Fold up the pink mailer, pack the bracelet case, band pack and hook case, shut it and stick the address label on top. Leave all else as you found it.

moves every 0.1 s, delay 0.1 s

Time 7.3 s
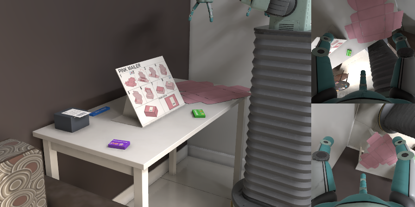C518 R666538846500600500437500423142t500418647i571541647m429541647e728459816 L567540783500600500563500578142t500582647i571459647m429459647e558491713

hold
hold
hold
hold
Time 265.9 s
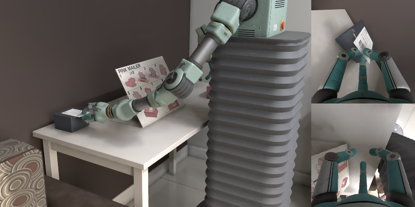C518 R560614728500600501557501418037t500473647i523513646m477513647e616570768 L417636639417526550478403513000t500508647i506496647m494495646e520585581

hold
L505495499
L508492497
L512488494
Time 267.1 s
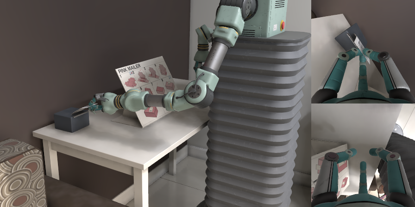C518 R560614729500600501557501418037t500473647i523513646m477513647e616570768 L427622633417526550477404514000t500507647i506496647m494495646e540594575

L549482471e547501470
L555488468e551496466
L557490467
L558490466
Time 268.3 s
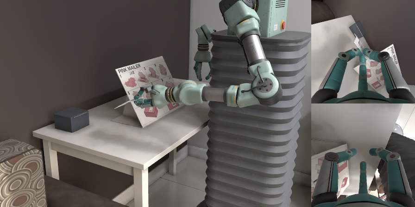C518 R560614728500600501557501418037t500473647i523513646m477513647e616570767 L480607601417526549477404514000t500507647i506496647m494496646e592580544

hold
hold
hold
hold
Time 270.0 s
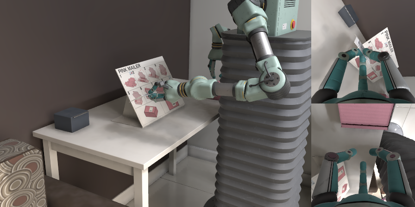C518 R585614745500600501549501413037t500473647i523513646m477513647e645570779 L495606623422526556479403515000t500507647i506496647m494496646e603579556

B473434457
B473433457
B473435458
B475439461
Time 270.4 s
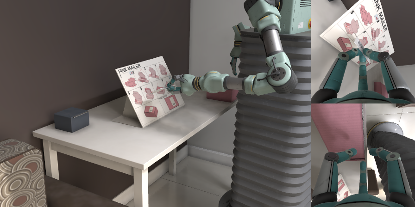C518 R620614763500600501539501408037t500473647i523513646m477513647e683570790 L517606653429526565481403518000t500507647i506496647m494496646e615578574

B477445464
B481452469
L497501498 B485460475
B489470482
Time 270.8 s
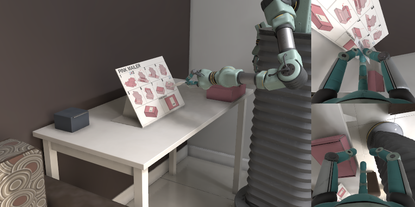C518 R653614775500600500529500404037t500473647i523513646m477513647e717570795 L539606677436526572483403520000t500507647i506496647m494496646e628579588

B493481488
hold
hold
hold
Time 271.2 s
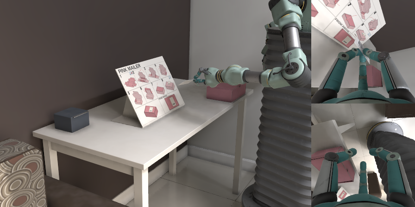C518 R665614779500600500525500403037t500473647i523513646m477513647e730570797 L548606685439526574484403520000t500507647i506496647m494496646e633579593

hold
hold
hold
R483499506500494500500 L510492519500508501500
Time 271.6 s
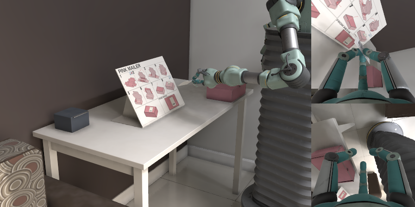C518 R663614779500600501526501403037t500473647i523513646m477513647e730570797 L546607684439526575483403520000t500507647i506496647m494496646e633579592

R462499513500489500500 L515487538501517501500
R445500521500484500500 L518483553502524501500
R444502526500484500500e452508492 L518484556502526500500
R448504532500484500500e455510488 L519485557502526500500
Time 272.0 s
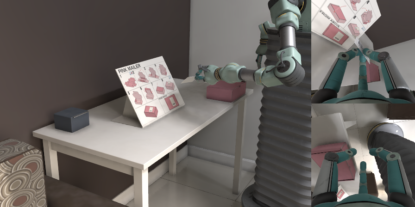C518 R655614782500600500535500406037t500473647i523513646m477513647e721570797 L551603695450525583488403521000t500507647i506496647m494496646e622576591

R454505536500485501500 L521485558501526501500
R459506541500487501500 L521488558501524501500
R463506543501488501500 L519490557501523501500
R468506540501490501500 L516494551501520500500
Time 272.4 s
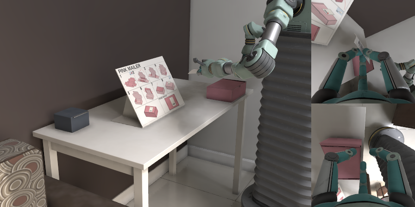C518 R637616794500600499551499414037t500473647i523513646m477513647e706573793 L558599715477523595495403522000t500507647i506496647m494496646e595567595

R473506536501492501500 L512496543501517500500e431468543
R477505532501493501500 L510498537501515500500e445474543
R480505530501494501500 L510497535501514500500e454478544
R481504530501494501500 L511498535501514500500
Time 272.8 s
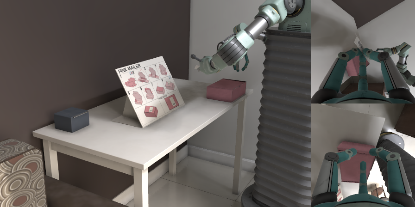C518 R626618807500600499560499420037t500473647i523513646m477513647e694571791 L563598732497521598499402521000t500507647i506496647m494496646e571558609

R481504530501494501500 L511499536501514500500
R484504527501494500500 L510499533500513500500
R489502518 L507499522
L505498510
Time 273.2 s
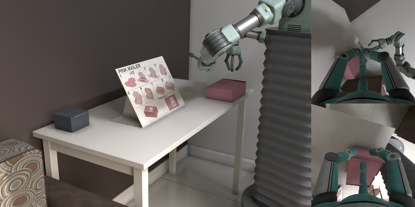C518 R620620818500600500566500425037t500473647i523513646m477513647e685567790 L566598744513520597503402519000t500507647i506496647m494496646e559553624

hold
R503497498500500501500
R503498499
hold
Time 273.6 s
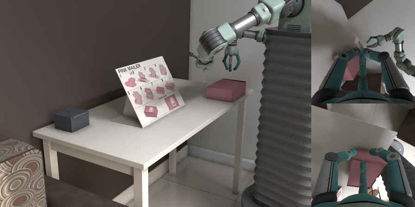C518 R618621820500600500567500426037t500473647i523513646m477513647e682565790 L567598746516520597503402520000t500507647i506496647m494496646e557552627

hold
hold
hold
R501498498 L502498500
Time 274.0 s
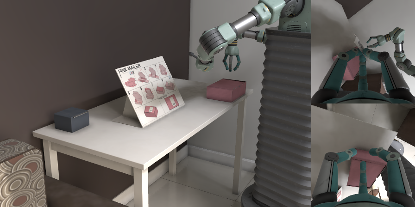C518 R618621820500600500567500426037t500473647i523513646m477513647e683565790 L567598746516520597503402520000t500507647i506496647m494496646e557552627

hold
L502498501
hold
hold
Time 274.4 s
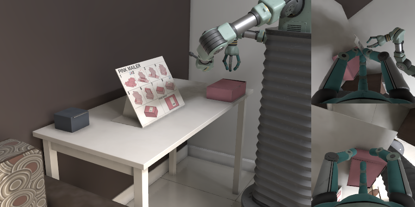C518 R618621820500600500567500426037t500473647i523513646m477513647e682565790 L567598746516520597503402520000t500507647i506496647m494496646e557552627

hold
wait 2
Le495494506
Le492489509
Le490486511
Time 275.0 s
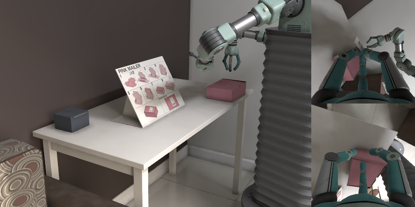C518 R618621820500600500567500426037t500473647i523513646m477513647e682565790 L567598747516520597503402520000t500507647i506496647m494496646e557551628

Le490486512
Le490486512
R502498499 Le490486513
Le490485514
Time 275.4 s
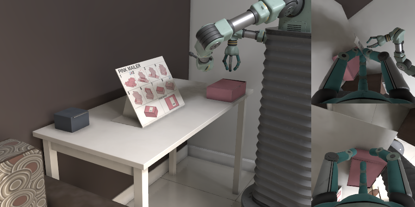C518 R618621820500600500567500426037t500473647i523513646m477513647e682565790 L567598747516520597503402520000t500507647i506496647m494496646e554547631

Le490485515
Le491486516
Le491485517
Le491484518
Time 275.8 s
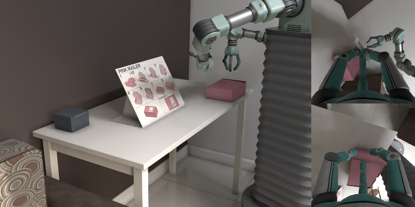C518 R618621820500600500567500426037t500473647i523513646m477513647e683565790 L567598747516520597503402520000t500507647i506496647m494496646e551541635

Le491484520
Le491483522
Le492484522
Le493485521
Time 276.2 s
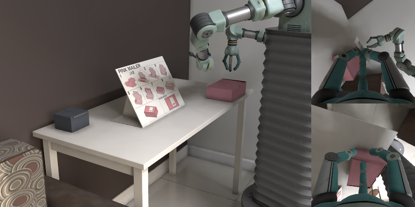C518 R618621820500600500567500426037t500473647i523513646m477513647e683565790 L567598747516520597503402520000t500507647i506496647m494496646e548536640

hold
hold
hold
hold
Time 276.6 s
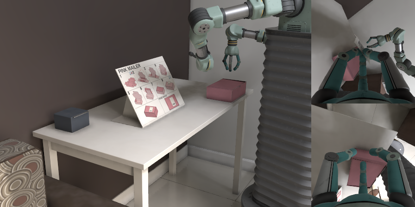C518 R618621820500600500567500426037t500473647i523513646m477513647e683565790 L567598747516520597503402520000t500507647i506496647m494496646e546532645

L511500506499493500500
L521502513498487499500e505523502
L531504519496482498500e507533508
L534504520495480498500e508536518
